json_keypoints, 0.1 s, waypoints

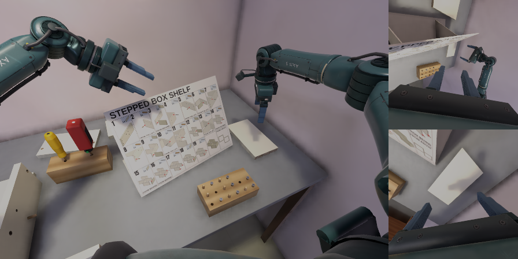R 547 -480 163, -5 -7 -100, 85 -52 0, 110. L 573 -74 343, -2 -79 -62, 2 -62 79, 40. Base. Head -22 42. Camera 107 -31 580, 69 -28 -67, -37 -93 0
{"right": {"points": [552.1, -471.5, 282.4, 491.2, -446.8, 162.9, 602.0, -514.1, 162.8]}, "left": {"points": [575.5, 20.1, 417.0, 573.4, -92.7, 366.4, 571.9, -55.7, 319.4]}, "base": [0.0, 0.0, 0.000], "head": [-0.382, 0.733]}

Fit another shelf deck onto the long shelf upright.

{"right": {"points": [550.5, -469.9, 277.6, 488.2, -446.8, 158.5, 599.4, -513.4, 158.0]}, "left": {"points": [575.2, 19.8, 418.2, 572.9, -92.4, 366.3, 571.9, -54.9, 319.7]}, "base": [0.0, 0.4, 0.001], "head": [-0.380, 0.725]}
